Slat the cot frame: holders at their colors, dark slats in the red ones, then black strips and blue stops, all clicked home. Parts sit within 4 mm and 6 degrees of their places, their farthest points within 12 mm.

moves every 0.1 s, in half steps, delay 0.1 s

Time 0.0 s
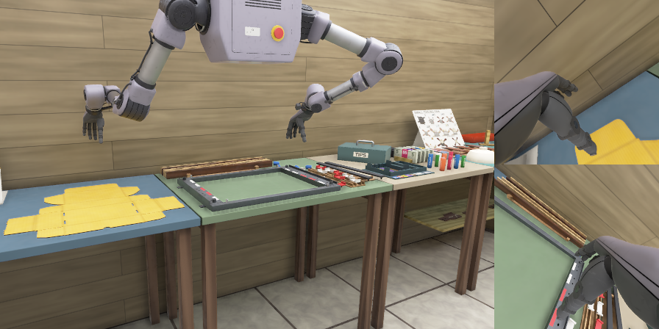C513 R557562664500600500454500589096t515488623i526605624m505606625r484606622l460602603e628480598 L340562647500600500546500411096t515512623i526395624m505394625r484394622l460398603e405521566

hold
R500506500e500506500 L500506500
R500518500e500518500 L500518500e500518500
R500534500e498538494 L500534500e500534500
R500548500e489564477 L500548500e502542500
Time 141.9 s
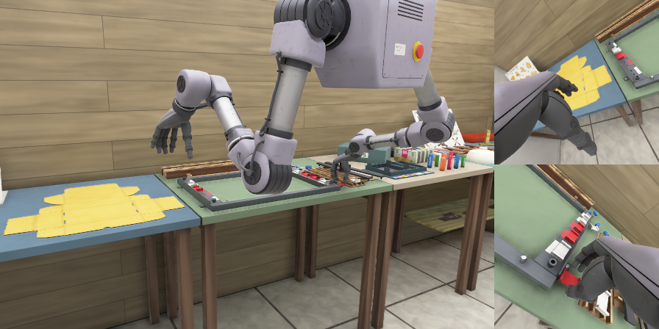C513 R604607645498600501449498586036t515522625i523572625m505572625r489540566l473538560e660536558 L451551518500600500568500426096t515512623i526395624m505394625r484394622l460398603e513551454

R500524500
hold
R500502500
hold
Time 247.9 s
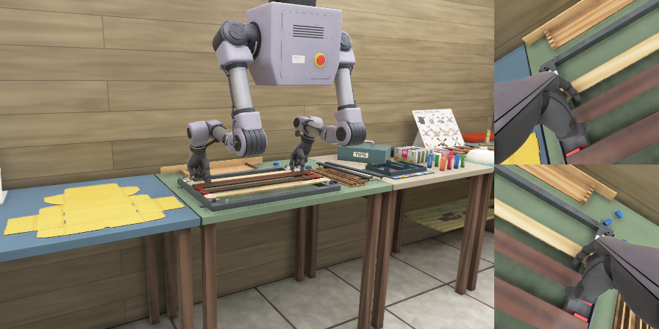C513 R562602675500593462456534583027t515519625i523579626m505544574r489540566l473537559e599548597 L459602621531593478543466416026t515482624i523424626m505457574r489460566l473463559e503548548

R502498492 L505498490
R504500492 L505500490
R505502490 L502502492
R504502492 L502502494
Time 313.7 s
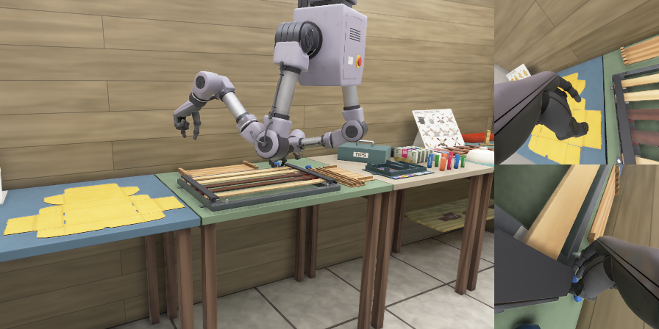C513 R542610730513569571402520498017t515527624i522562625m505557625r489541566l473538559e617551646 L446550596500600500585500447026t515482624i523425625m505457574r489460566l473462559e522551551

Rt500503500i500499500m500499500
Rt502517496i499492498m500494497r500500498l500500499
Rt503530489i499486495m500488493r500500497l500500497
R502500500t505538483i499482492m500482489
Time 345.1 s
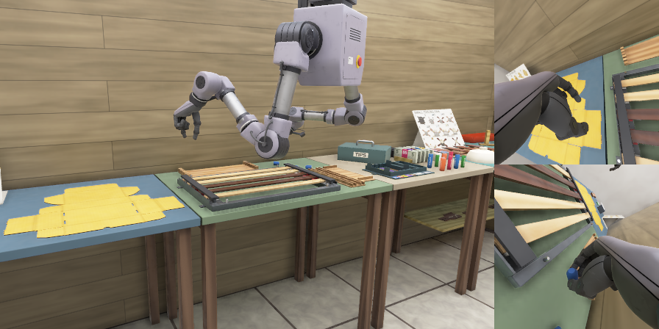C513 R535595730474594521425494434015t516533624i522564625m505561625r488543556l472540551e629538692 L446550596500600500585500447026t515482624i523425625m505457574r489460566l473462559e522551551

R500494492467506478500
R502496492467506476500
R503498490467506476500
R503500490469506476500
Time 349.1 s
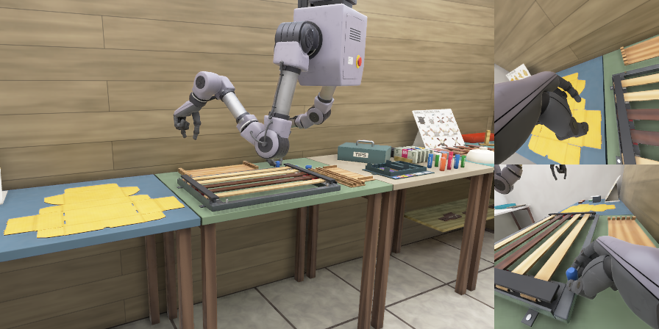C513 R540604719528575439412495454018t516531624i522566625m505561625r488543556l472540551e588538702 L446550596500600500585500447026t515482624i523425625m505457574r489460566l473462559e522551551

R500472502t500492500i501507500m500508500r500499503l500499502
R502448502502500500500t499493500i501505500r500499505l500499504
R506454500514500503500t499496500i500502500m500505501r500499506l500499505
R508474498524500507500i500499500r500499506l500499505
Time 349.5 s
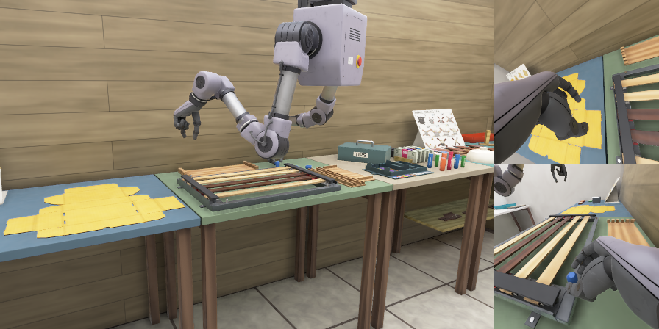C513 R540601719528575440412495454028t516526624i523571625m505567625r488542557l472539552e593538702 L446550596500600500585500447026t515482624i523425625m505457574r489460566l473462559e522551551

R508488498529500512500r500499505l500499504
R508494500531500512500r500499504l500499503
R510496499531500512500
R510498499529500512500
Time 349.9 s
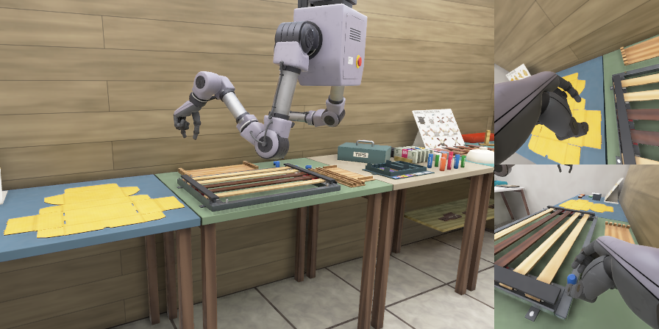C513 R541596720522587457412499453032t515523624i523571625m505570626r489541565l473538558e606540699 L446550596500600501585500447026t515482624i523425625m505457574r489460566l473462559e522551551

R510500501530500510500
R508500500532500510500
R510498499531500512500
R510500499531500512500
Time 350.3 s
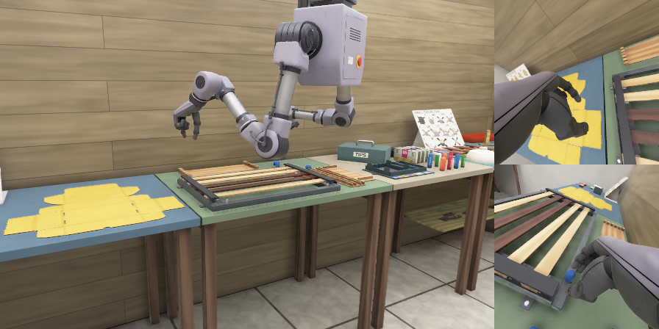C513 R543596721515596478412503453032t515523624i523571625m505570626r489540566l473537559e618540695 L446550596500600500585500447026t515482624i523425625m505457574r489460566l473462559e522551551

R510504499532500510500
R508510496530500510500
R506518496520498507500
R504524496
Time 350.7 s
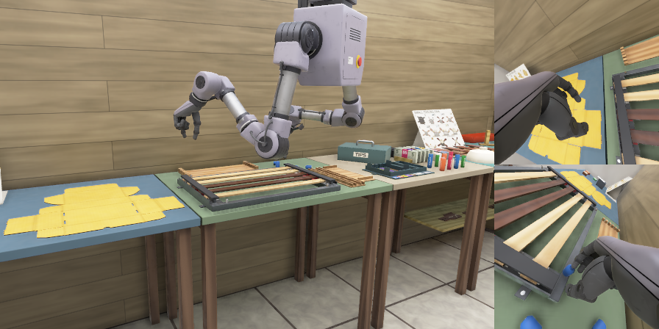C513 R545596721508600500411507454032t515523624i523571625m505570626r489540566l473537559e627540689 L446550596500600500585500447026t515482624i523425625m505457574r489460566l473462559e522551551

R506528496
R508534496i500504501
R512538497i500505502
R516540499i501508503
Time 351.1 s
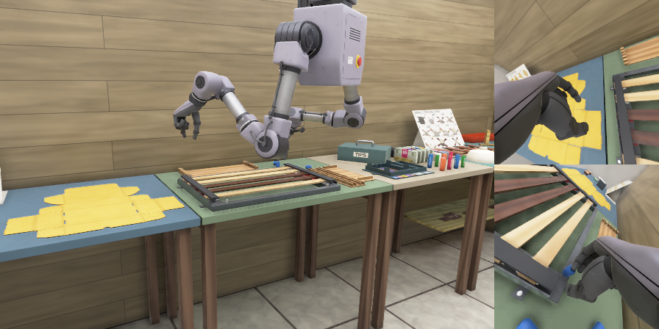C513 R544598721504600503412505453030t515523624i522565623m505570626r489540566l473537559e628541687 L446550596500600501585501447026t515482624i523425625m505457574r489460566l473462559e522551551

R518538499i501510505
Ri501512505
Ri501513506
Ri501515506
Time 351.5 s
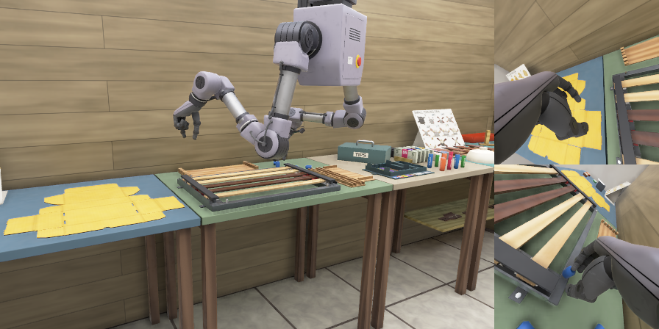C513 R543599720503600502412504453029t515523624i522564622m505570626r489540566l473537559e628541687 L446550596500600501585501447026t515482624i523425625m505457574r489460566l473462559e522551551

Ri501517506
R502502496500500500500i502518505 L502502496
Ri502519504
Ri502517502
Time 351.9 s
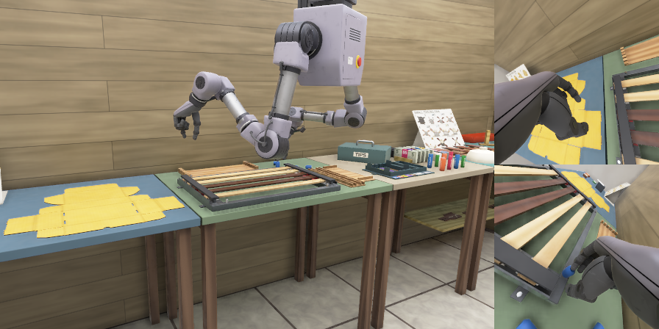C513 R544597720502600501412503453034t515523624i523574627m505570626r489540566l473537559e629540688 L446551596500600501585500447026t515482624i523425625m505457574r489460566l473462559e522551551

Ri500496499 L498496500
Ri499490498m500501500
Ri499490498
hold
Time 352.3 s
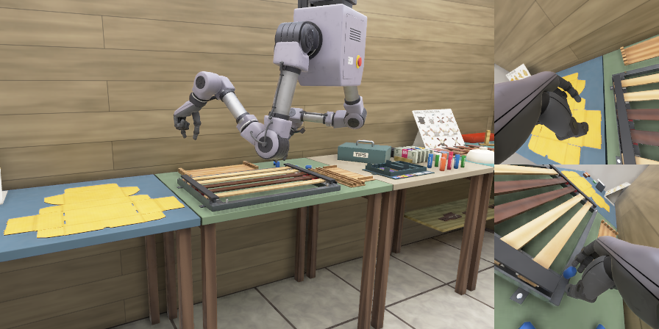C513 R544599720503600502412503453034t515523624i523574626m505570625r489540566l473537559e628541687 L446550596500600500585500447026t515482624i523425625m505457574r489460566l473462559e522551551

R500492500i500497499
R500482500i500497499
R498470502506500504500i500498500
R492460504511502511500
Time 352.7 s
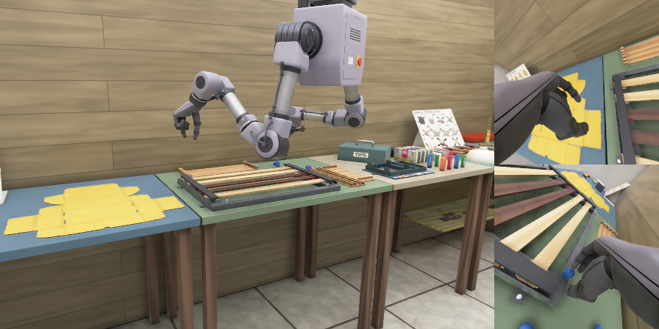C513 R543596720503600503412504453032t515523624i523570625m505570625r489540566l473537559e629540688 L446550596500600500585500447026t515482624i523425625m505457574r489460566l473462559e522551551

R488466503515504517500
R484478503519504521500i500501500
R484486503521504523500
R484488501521502523500
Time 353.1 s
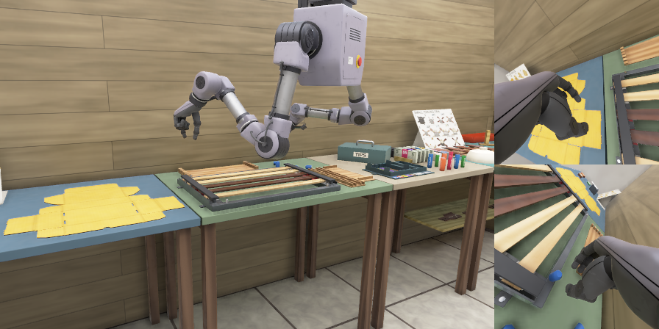C513 R540589721490598515410498456032t515523624i523570625m505570625r489540566l473537559e635537688 L446550596500600500585500447026t515482624i523425625m505457574r489460566l473462559e522551551

R486490503519502519500
R490494501513502513500
hold
R498498500502500504500
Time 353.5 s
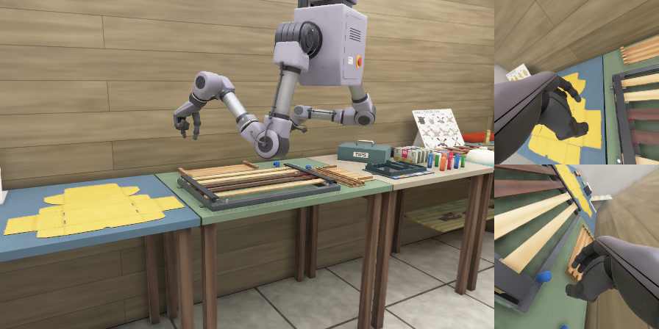C513 R537587722480595526410493456032t515523624i523571625m505570625r489540566l473537559e638537683 L446550596500600500585500447026t515482624i523425625m505457574r489460566l473462559e522551551

R500500500
hold
hold
B498501492
